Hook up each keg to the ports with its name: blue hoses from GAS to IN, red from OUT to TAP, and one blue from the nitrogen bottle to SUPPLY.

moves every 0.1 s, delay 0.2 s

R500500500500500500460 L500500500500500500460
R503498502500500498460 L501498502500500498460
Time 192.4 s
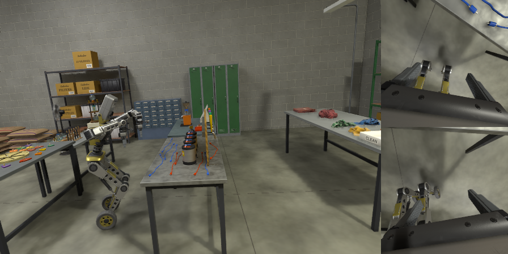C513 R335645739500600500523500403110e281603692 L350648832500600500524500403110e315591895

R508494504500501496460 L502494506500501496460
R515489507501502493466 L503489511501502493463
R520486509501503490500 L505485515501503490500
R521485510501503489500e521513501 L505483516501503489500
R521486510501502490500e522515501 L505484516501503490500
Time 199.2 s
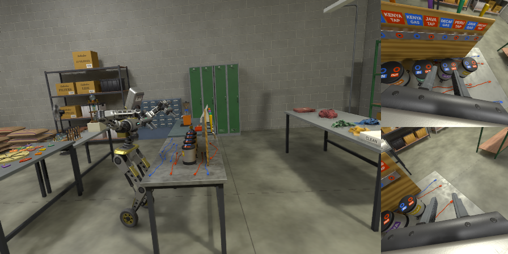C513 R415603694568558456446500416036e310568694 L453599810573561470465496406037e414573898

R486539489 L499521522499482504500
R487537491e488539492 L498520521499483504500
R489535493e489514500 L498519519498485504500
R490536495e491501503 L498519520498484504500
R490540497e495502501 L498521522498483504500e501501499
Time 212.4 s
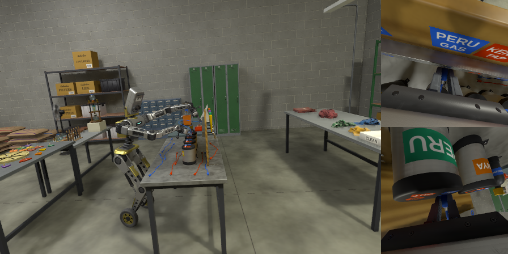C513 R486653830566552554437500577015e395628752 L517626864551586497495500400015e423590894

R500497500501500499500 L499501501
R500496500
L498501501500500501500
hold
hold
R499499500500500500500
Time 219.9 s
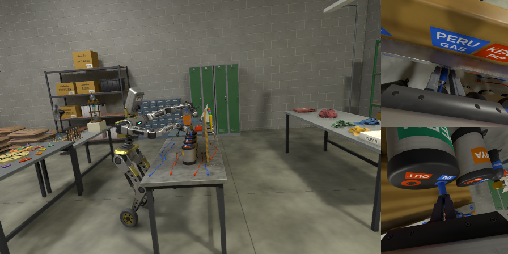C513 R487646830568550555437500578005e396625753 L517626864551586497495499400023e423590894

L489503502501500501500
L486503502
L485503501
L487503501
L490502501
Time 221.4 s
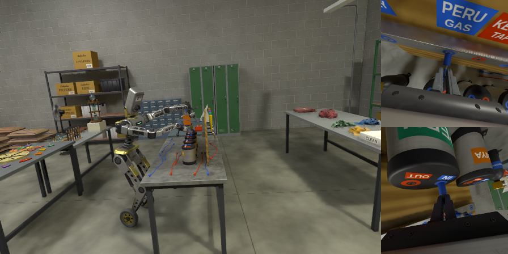C513 R487646830568550555437500578005e396625753 L508627865550586498495500400008e419591902

L508500500499500498500
L509500500500500497500
L511500499
L512500499500499497500
L514501499499499496500
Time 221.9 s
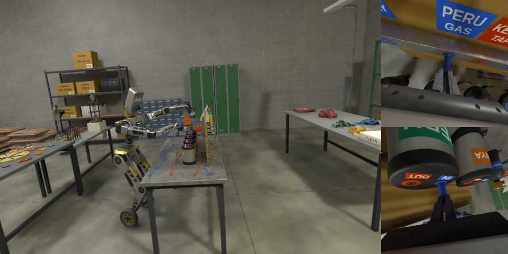C513 R487646830568550554437500578005e396625753 L510627865551586497495500400008e420591900

L514502500499500496500
L514501500500500496500
L515500500500500495500
hold
hold
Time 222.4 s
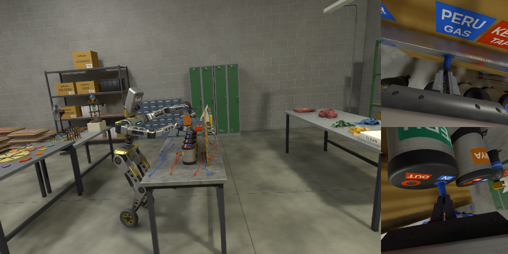C513 R487646830568550554437501578005e396625753 L511627864552585498495500400008e420591900

L511501500500500498500
L506501500500500500500
L503501500
L502501500499499499503
L501501500500500500503
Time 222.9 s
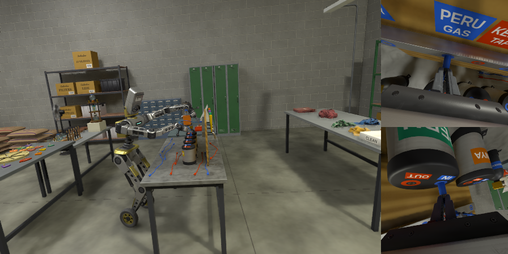C513 R487646830568550555437500578005e396625753 L511627864550587498495500400008e421591899

L501501500500500499496
L502500500500500499500
hold
L501500500500500500497
hold
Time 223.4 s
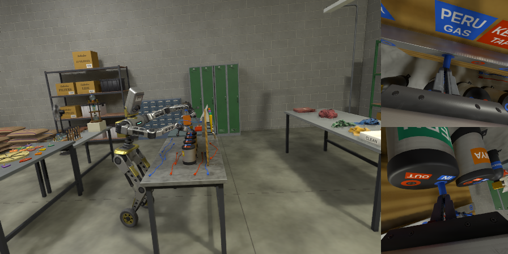C513 R487646830567550555437500578005e396625753 L511627864550586498495500400006e420591900

hold
hold
L500501500
L498501500500500500508
hold
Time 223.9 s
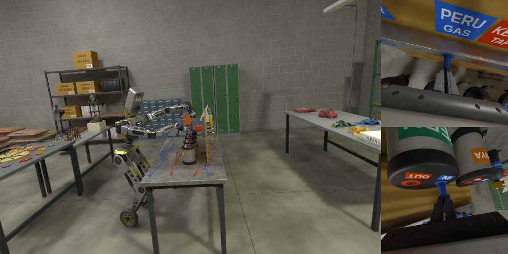C513 R487646831567550555437500578005e396625753 L511627864550586497495500400005e420591900

hold
L500500500
hold
L500500500
hold
hold
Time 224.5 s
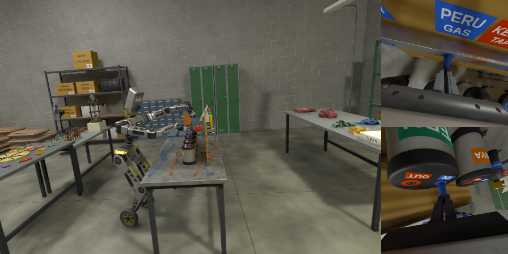C513 R487646831567550555437500578005e396625753 L511627864550586497495500400006e420591900

R500501500499500501531 L500500500500500500531
hold
hold
R501501500500500500500
hold
R500501500
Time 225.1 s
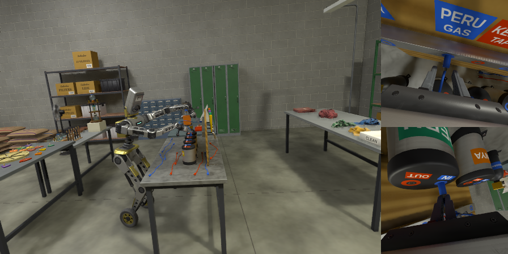C513 R487646831567550554437500578005e396625753 L511627864550586497495500400037e420591900

hold
L500500500
R498499498 L499498500
R494498495 L498493500
R489496491 L496485500
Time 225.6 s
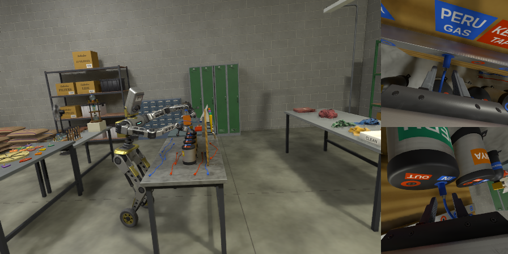C513 R487646830567550554437500578036e396625753 L510627864550586497495500400037e420591900

R483494487 L494478500
R476494484 L492472501
R469494481 L491466501
R464496478 L489460501500499500500
R462499474498499501500 L485455501
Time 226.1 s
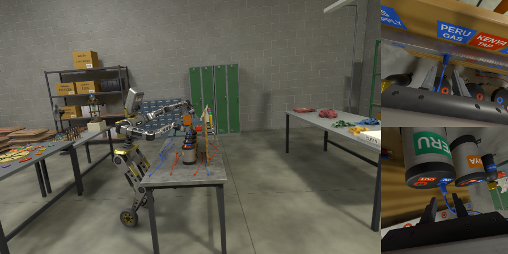C513 R476643822567550554437500578036e393628738 L507614865550586497495500400037e419586900

R465503468495497503500 L478459502500497500500e490481503
R473507460491495505500 L467470503500493500500
R481510456487494507500 L457482504500489500500
R487510457486493508500 L452493506500485500500
R490510459485492508500 L451499506500483501500
